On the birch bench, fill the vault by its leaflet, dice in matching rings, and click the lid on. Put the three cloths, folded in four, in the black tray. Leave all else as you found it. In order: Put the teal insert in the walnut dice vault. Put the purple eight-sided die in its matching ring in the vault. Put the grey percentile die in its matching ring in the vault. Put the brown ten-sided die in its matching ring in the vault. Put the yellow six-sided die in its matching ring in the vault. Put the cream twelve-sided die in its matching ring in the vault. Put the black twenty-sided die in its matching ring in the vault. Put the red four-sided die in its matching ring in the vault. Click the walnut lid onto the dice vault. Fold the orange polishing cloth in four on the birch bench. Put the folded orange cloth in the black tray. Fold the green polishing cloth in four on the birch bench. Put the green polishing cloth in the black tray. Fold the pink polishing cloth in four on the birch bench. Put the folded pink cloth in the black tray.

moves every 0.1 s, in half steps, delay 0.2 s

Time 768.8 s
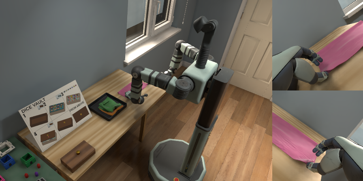C538 R546793655450586490422460548026t513520604i520559605m505559605r492534555e610703669 L510793601493586550571540442026t513480605i520441605m505441605r491466555e520699552

hold
hold
R505498497 L504498495499500498500
R507496495499498498500e506496505 L508498494496500498500
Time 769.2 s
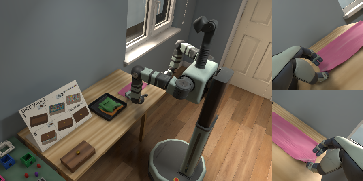C538 R547793655451587491421461548026t513520604i520559605m505559605r492534555e609702668 L510793601493586550571540442026t513480604i520441605m505441605r491467555e520699552

R509498491498498494500 L510498493496500498500
R510498490500498493500 L510498493494500499500
R510496490500498493500 L509498491493502497500
R510496490498498494500 L510498490492502496500
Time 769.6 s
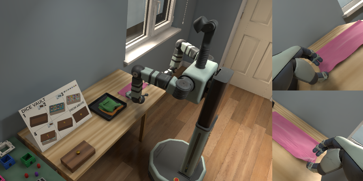C538 R548793654454588489420464547027t513520604i520559605m505559605r492534555e610701669 L511793600494588548571537441027t513480604i520441605m505441605r491467555e520698552

R509498489498498494500 L511498492493500497500
R510498490500500493500 L510498493493500497500
R510496490500498493500 L510496493493502497500
R509492489500498493500 L509494491493502497500
